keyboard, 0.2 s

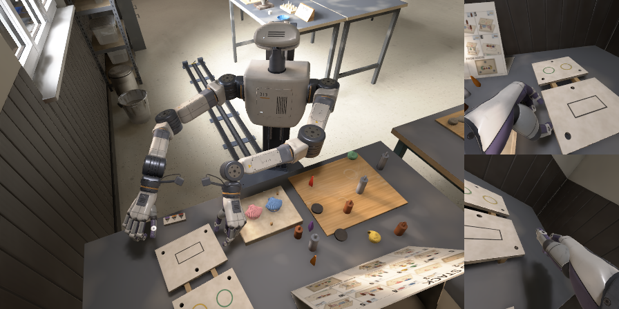R -348 808 453, -9 95 -29, -27 -31 -91, 0, tips 64 96 80, 23 80 105, 5 84 111, -14 79 106, -32 68 91. L -104 826 435, -46 85 -28, -49 2 87, 28, tips 15 -17 124, 15 -76 125, 6 -43 74, -10 -40 66, -21 -39 60. Base. Camera 878, -6 71 70, 100 8 0

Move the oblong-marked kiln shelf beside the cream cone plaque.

R> d18 f12 s42 k3 q1 j1
